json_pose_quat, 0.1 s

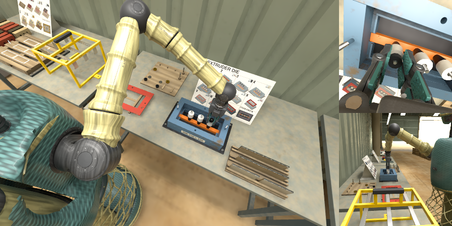R 481 -635 120, 0 0 -100, 20 98 0, 24. Base. Camera -53 -471 863, 56 9 -82, 23 -97 5
{"arm": {"position": [0.481, -0.635, 0.120], "rotation": [0.000, 0.102, 0.995, 0.001], "gripper": 0.024}, "base": [0.000, 0.000, 0.000]}

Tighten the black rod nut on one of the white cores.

{"arm": {"position": [0.482, -0.634, 0.118], "rotation": [-0.002, 0.285, 0.958, 0.005], "gripper": 0.000}}
